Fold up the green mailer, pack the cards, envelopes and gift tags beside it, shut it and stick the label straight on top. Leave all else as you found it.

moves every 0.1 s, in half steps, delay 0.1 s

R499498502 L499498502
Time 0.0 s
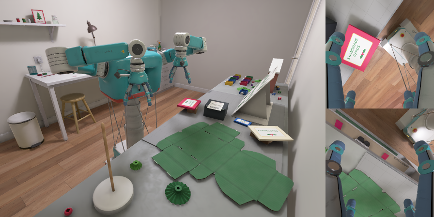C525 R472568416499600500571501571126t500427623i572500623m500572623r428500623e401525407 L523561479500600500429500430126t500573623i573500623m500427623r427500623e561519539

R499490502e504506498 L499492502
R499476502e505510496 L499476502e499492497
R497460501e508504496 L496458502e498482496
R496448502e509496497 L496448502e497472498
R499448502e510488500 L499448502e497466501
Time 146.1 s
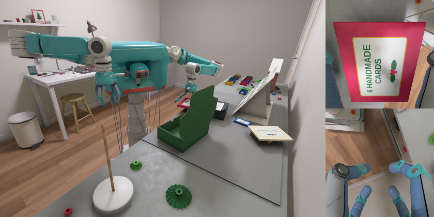C525 R442565402500600500472500404043t500472623i528500623m500529623r472500623e369511410 L543602486500600500404500471126t500601604i599500606m500402607r401500606e593556538

Lt500496503i504500495m500495494r496500495
L499498502t500499501i499500500m500499499r501500500
L500488500t500495503i495500504m500505504r505500504
L500488500t500489508i489500508m500513509r511500508
L499492502t500490508i489500508m500512509r511500508
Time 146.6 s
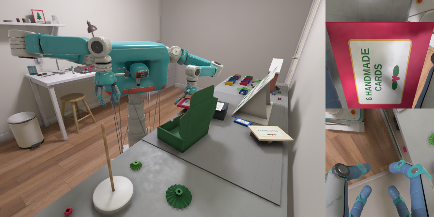C525 R442565402500600500472500404043t500472623i528500623m500529623r472500623e369511410 L543603486499600500404499471126t500594609i595500609m500404608r405500609e593557539

L499494502t500492506i495500503m500511507r505500503
L499494502t500496503i497500502m500504503r503500502
Lt500494503i497500502m500501500r503500502
Lt500492505i492500505m500505503r509500505
Lt500489506i487500507m500510505r513500507
Lt500488506i482500508m500515508r517500508
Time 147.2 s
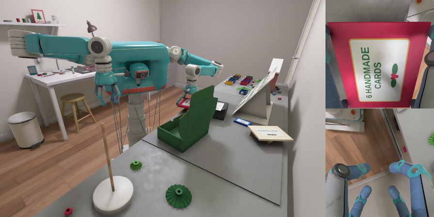C525 R441565402500600500472500404043t500472623i528500623m500529623r472500623e369511410 L543602486499600500404499471126t500585616i587500614m500413614r415500615e593557538

Li483500508m500515508r515500507
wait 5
L500488500
L499476502
L499468502
L499468502
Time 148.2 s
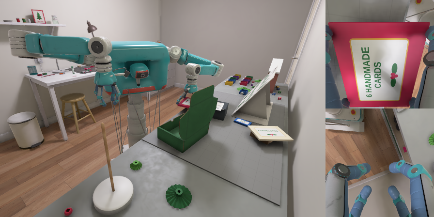C525 R442565402500600500472500404043t500472623i528500623m500529623r472500623e369511410 L543599486499600500404499471126t500584616i586500615m500414615r415500615e594555538

L499480502i484499508m501514507r513499506
hold
L500496500i484499508m501514507r513499506
Li484499508m501514507r513499507
L498494496501502498500i483499508m501514507r513499507
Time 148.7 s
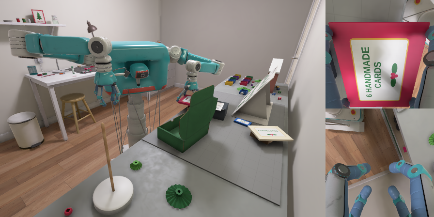C525 R442565402500600500472500404043t500472623i528500623m500529623r472500623e369511410 L543596486499600500404499471126t500584616i586500615m500414615r415500615e594553537

L491486479501504498500i483499507m501514506r513499506
L487478455500508500500i483499507m501514506r513499506e495494444
L481468433500510500500i483499507m501514506r513499506e493476420
L474460418500510500500i484499508m501514507r513499506e489462403
L470460411500508500500i484498508m501514507r513498506e482456402
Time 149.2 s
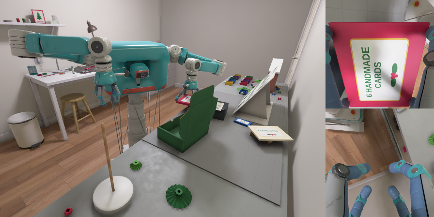C525 R442565402500600500472500404043t500472623i528500623m500529623r472500623e369511410 L539590473500600501402500478126t500584616i585500615m500415615r415500616e592549520

L471466410497508501500i483498508m501514507r513498506e476460410
L472474408497508501500t501491505i483498508m501515507r513498506e467472414
L471482407500510500500i483498508m501515507r513498506e465472420
L472490405500510500500i483498508m501515507r513498506e457478422
L472500405498508499500i483498508m501515507r513498506e453494429
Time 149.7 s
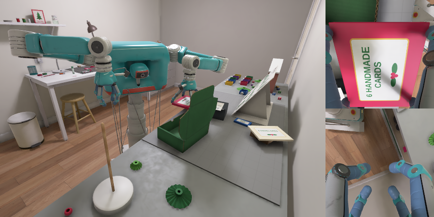C525 R442565402500600500472500404043t500472623i528500623m500529623r472500623e369511410 L531585447500600501401500486126t500584616i585500615m500415615r415500616e583541497

L472506405498508499500i483498507m501515507r513498506
L471510407498510499500i483498507m501515507r513498506
L471514407498510499500i483498507m501515507r513498506
L473518411497508501500i483498507m501515507r513498506
L477516424497508501500t501491504i483498507m501515507r513498506
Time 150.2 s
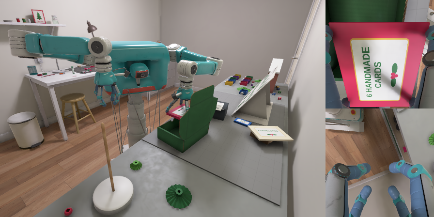C525 R442565402500600500472500404043t500472623i528500623m500529623r472500623e369511410 L524589422500600500400500494126t500584616i585500615m500415615r415500616e567541479

L483510442498508499500t501491504i483498507m501515507r513498506
L490504469500506500500t501491504i483498508m501515507r513498506
Li483498508m501515507r513498506
Lt501491505i483498508m501515507r513498506
Lt501491505i483498508m501516507r513498506
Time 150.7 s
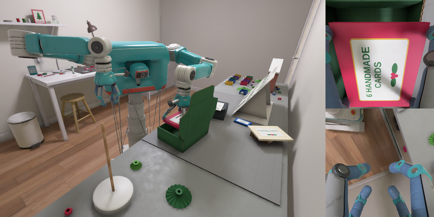C525 R442565402500600500472500404043t500472623i528500623m500529623r472500623e369511410 L521591414499600500400499499126t500584616i585500615m500415615r415500616e560541474

L499496502498500499500i483498508m501516507r512498506
Lt501491504i483498508m501516507r512498506
L505502496t501491504i483498508m501515507r512498506
L513508485t501491504i483498507m501515507r513498506
L515518486i483498508m501515507r513498506
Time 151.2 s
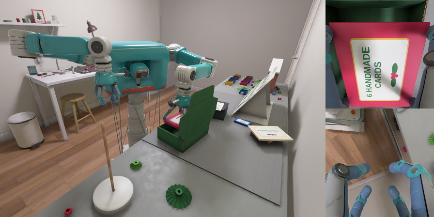C525 R442565402500600500472500404043t500472623i528500623m500529623r472500623e369511410 L523592412500600500400500499126t500584616i585500615m500415615r415500616e560542474

L508528493t501491505i483498508m501515507r513498506
L503536499t501491505i483498508m501515507r513498506
L500542500t501491505i483498508m501515507r513498506
L499546502t501491504i483498507m501515507r513498506
L498548503t501491504i483498507m501516507r513498506
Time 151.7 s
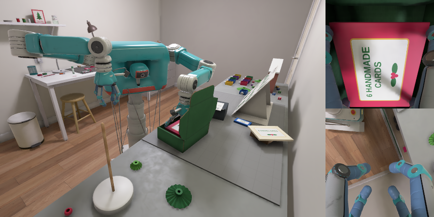C525 R442565402500600500472500404043t500472623i528500623m500529623r472500623e369511410 L524603411500600500400500499126t500584616i585500616m500415615r415500616e559547474

L499540502t501491504i483498507m501516507r513498506
L499526502i483498508m501516507r513498506
L499512502t501491505i483498508m501516507r513498506
Lt501491505i483498508m501515507r513498506
L499498502t501491505i483498508m501516507r513498506
